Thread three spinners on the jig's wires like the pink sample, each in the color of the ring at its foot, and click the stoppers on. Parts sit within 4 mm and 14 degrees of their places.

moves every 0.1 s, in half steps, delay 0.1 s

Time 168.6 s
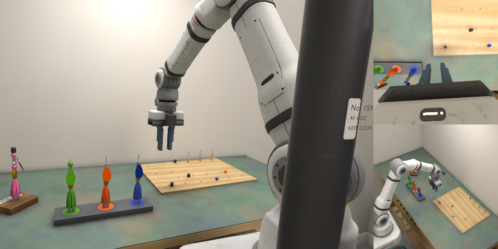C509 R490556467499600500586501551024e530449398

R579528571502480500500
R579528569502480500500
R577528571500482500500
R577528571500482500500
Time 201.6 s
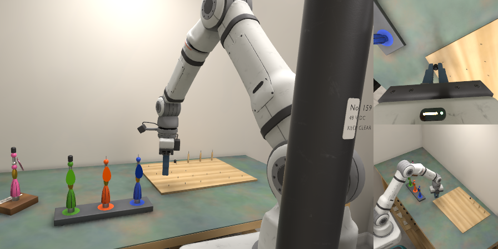C509 R488577467500600501497499600011e524456407

R453460447498538500500
R453458445498538500500
R453460445500538500500
R455458445500538500500
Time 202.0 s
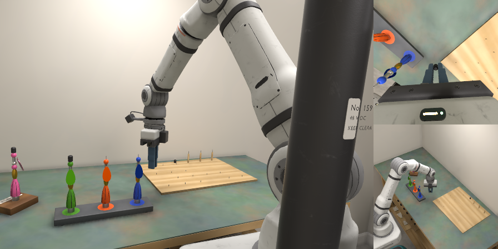C509 R478568455500600501525499597011e522451397

R455458447500538502500
R455458447498538502500
R453460447498538500500
R453460445500538500500
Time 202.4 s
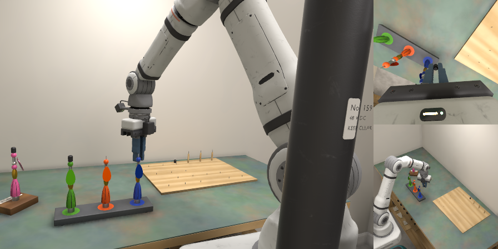C509 R468559444499600501551500586011e521447388

R453458445500538500500
R449456439500532500500
R445458437498522500500
R455480449498512500500
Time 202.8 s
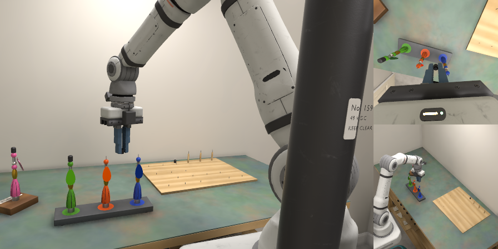C509 R458550432500600501572499569011e520445381

R474504468
R490512486500500502500
hold
hold
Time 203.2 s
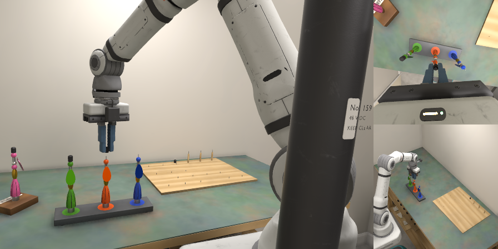C509 R451549424500600501576500565011e518445378

hold
R500506500
R500512500
R500516500
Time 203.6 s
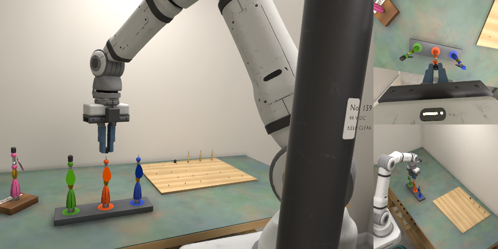C509 R451549424499600501575500566011e518445378

R500514500
R500512500
R500508500
hold
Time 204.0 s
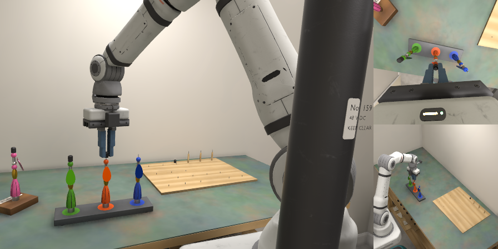C509 R451552424499600501575500566011e517445379

R500502500
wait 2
R500508500
R500516500
R500522500
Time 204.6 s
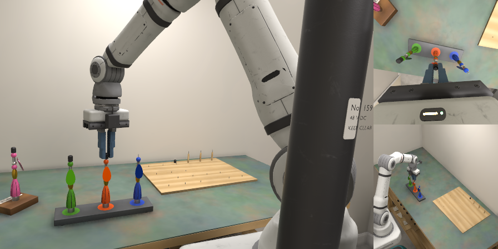C509 R451553424499600501575500566011e517445379

R500526500
hold
hold
R500514500
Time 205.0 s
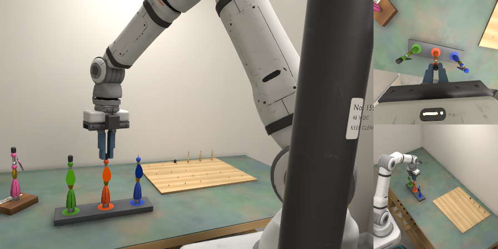C509 R451554424498600501575501566011e517446379

R500506500
R502504500
hold
hold
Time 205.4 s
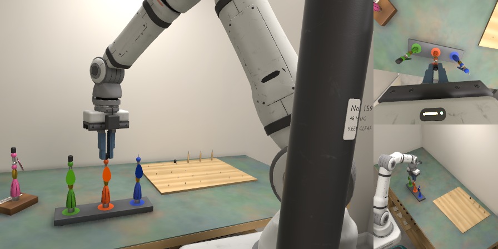C509 R451554424499600501575500566011e517446379

R500500500
R500494500
hold
hold
R500496500500500500511
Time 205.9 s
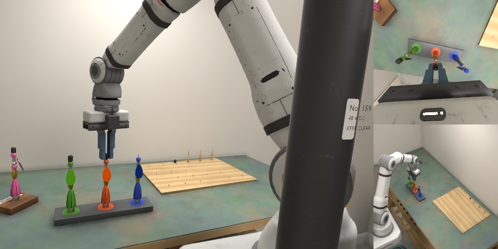C509 R451554424499600501575500566011e517446379

R500498500
hold
hold
hold
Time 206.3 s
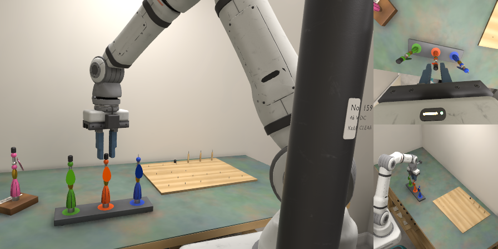C509 R451553424499600501575500566022e517446379

hold
R502478502
R504456510
R515458542
R527478578502502502500
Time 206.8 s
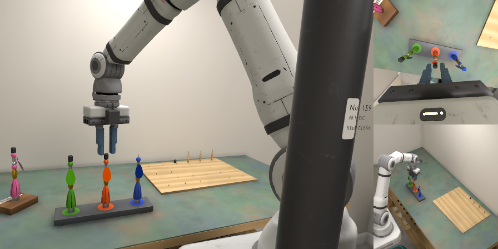C509 R451549425499600501575500566022e518445378

R533502602504504502500
R535518606506506504500
R535528606508506504500
R535530608510508506500
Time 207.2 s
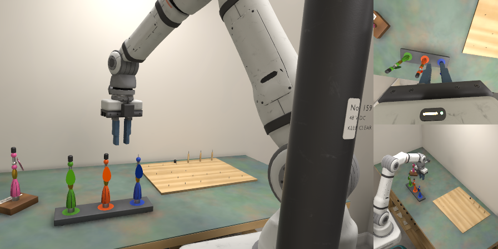C509 R458548444497600503577500564022e520447386

R535530608510508506500
R535528608510508506500
R535530608510508506500
R536530610508508506500
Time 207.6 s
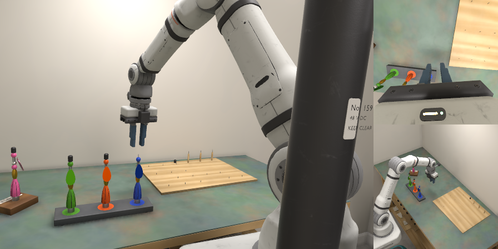C509 R466554466494599510581499559022e521452397

R536530610508508506500
R535530608510508506500
R535530606510508506500
R535528606510508506500
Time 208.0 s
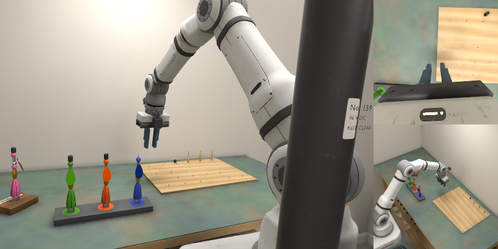C509 R474560489490598516584500554022e522460410

R534530610510508506500
R534530610510506506500
R535530608510506506500
R535528608510508506500
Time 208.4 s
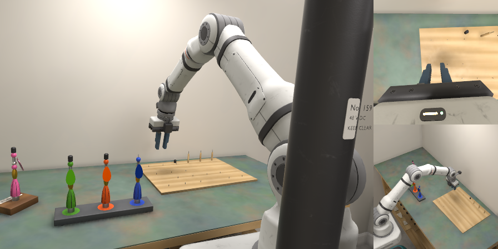C509 R481567512487597522587500550022e524471423

R535528608508508504500
R533530606508506504500
R531540600506504504500
R529548588506504502500
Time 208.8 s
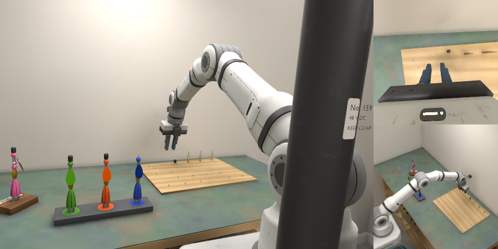C509 R489573535486595528589500545022e528487435

R519552558
R508548528
R500526508
R498508502
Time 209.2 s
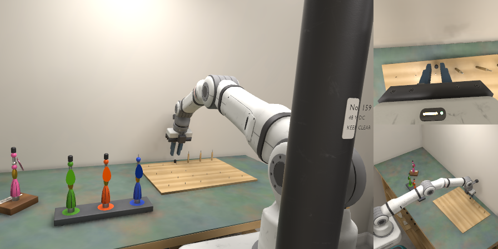C509 R494583548485594530590500544022e529506444

hold
hold
R500512500
R500524500
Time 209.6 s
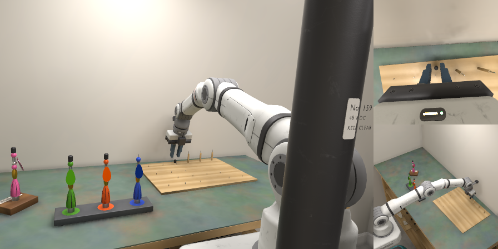C509 R494584548485594531590500544022e529507444

R500526498
R500518498
R500512498
R500508500
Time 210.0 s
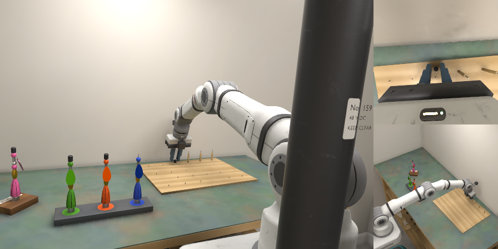C509 R494589548485594531590500544022e529509444

R500504500
hold
R500500500500500502478
hold
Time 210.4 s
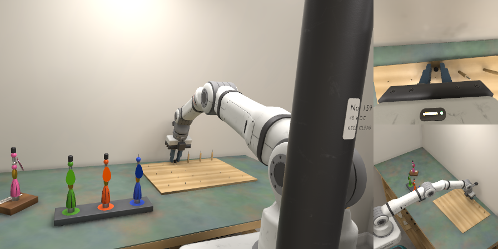C509 R494590548485594531590500544022e529510444

hold
hold
hold
hold
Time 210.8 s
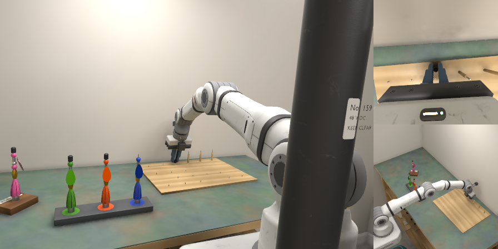C509 R494590548485594531590500544011e529510444

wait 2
R500478494
R498456482
R491442454500496500500
R485442424498492500500
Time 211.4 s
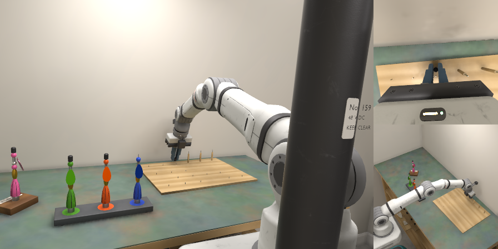C509 R494586547484594531590500544011e529505443

R481448404498488500500
R481458396500484498500
R481464394500480500500
R479464394498480500500
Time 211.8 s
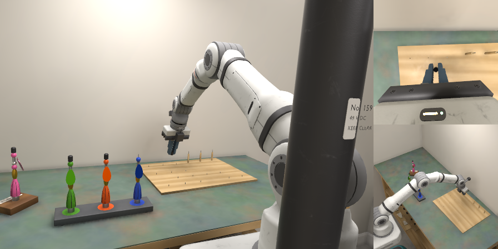C509 R490575529482594530586500551011e529481432

R481462394498480500500
R479464394498478500500
R479464394498478500500
R479464394498480500500
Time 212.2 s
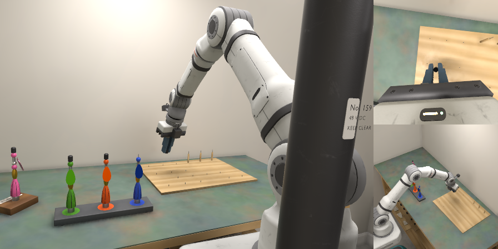C509 R485568506478594527577500564011e529464418

R479464394498480500500
R479464394498480500500
R479464396500480500500
R479464394500480500500
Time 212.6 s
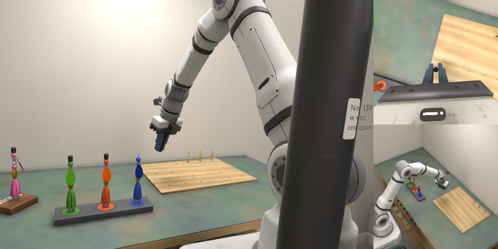C509 R480560484474594523567500574011e531451403

R479464394498480500500
R479464394498480500500
R479464396498480500500
R479464396498482500500
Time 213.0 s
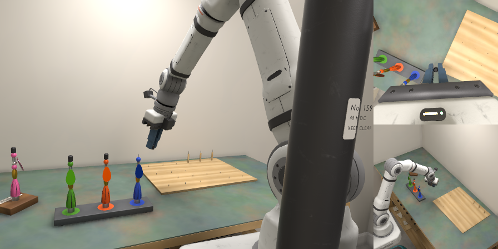C509 R476553461471594520556500583011e534443387

R479466398498486500500
R481472404500492500500
R485494428
R491512458
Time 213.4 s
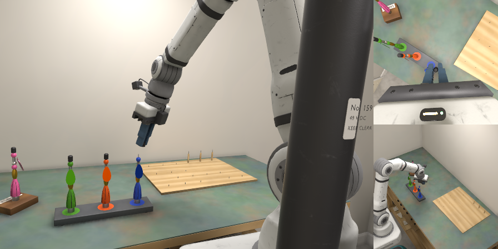C509 R471546440470594517547500588011e539437373

R496514484
hold
R500500498
hold
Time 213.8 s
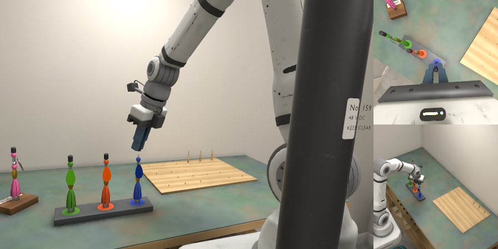C509 R470548434469594516547500588011e539436371

hold
R500506502
R500512502
R500516500500500502500
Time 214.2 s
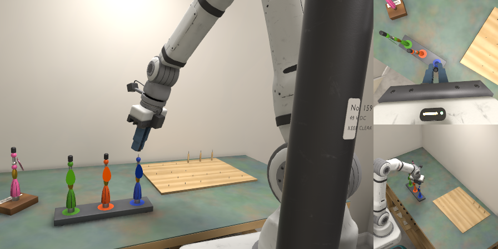C509 R470548434469594516547500588011e538437371

R500514500
R500512500
R500510500
hold
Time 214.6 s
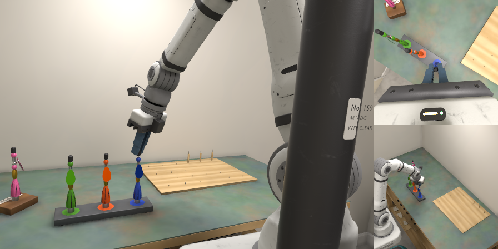C509 R470552434469593516547500588011e537437373

hold
hold
R500508500
R500516500
R498522500
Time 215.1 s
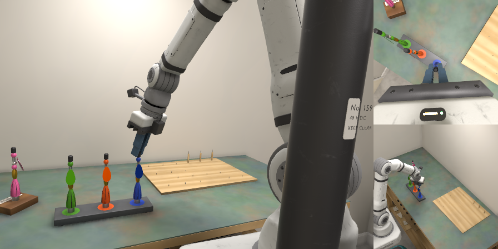C509 R470552434468593517547500588011e537437373

R498526500498500498500
hold
hold
R500514500
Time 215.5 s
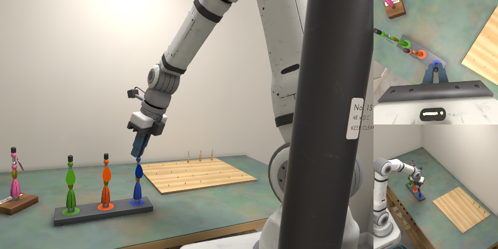C509 R470553434468593517547500588011e536437374

R502506500
hold
R502504498
hold
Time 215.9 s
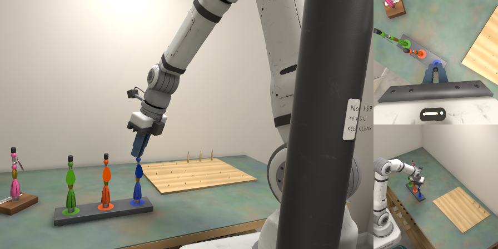C509 R470553434468593516547500588011e537437373

hold
R502500500
R502494500
hold
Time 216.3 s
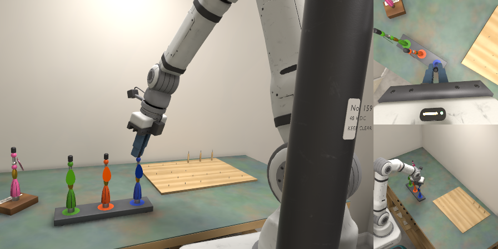C509 R470553434469594516547500588011e537437373

hold
R502496500500500500511
R502498500
hold
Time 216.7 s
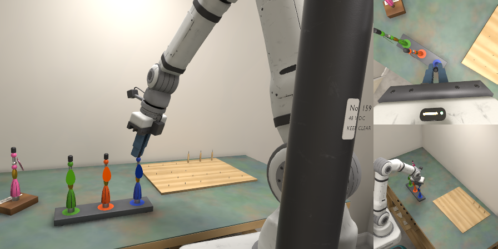C509 R470553434469594516547501588011e537437373

hold
hold
hold
hold
R500480500
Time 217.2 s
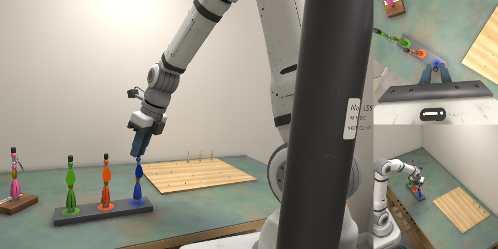C509 R470553434469594516547501588022e537437373

R500456500500500500523
R498430502
R494414510
R490408522
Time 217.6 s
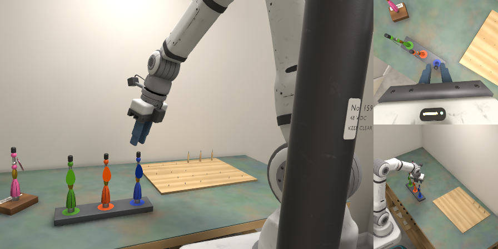C509 R470542435469594516547501588028e540436369

R486414530
R486434528
R488456520
R494478510
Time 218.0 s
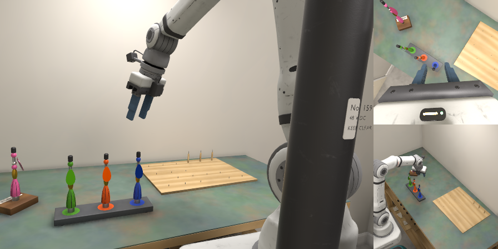C509 R467526440469594516547501588045e543435367

R498494504
hold
R500500500
hold
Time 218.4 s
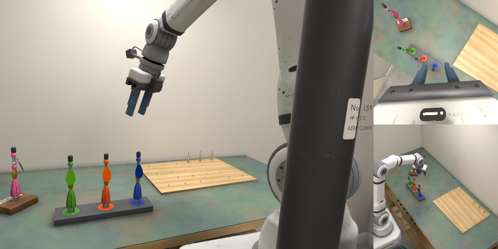C509 R467524441469594516547501588045e543435367

hold
hold
hold
hold
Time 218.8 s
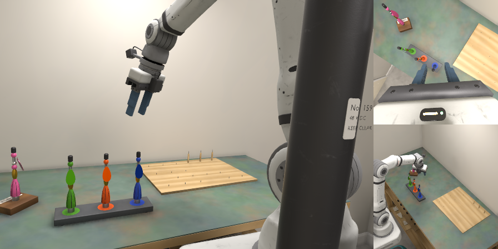C509 R467524441469594516547501588045e543435367

done
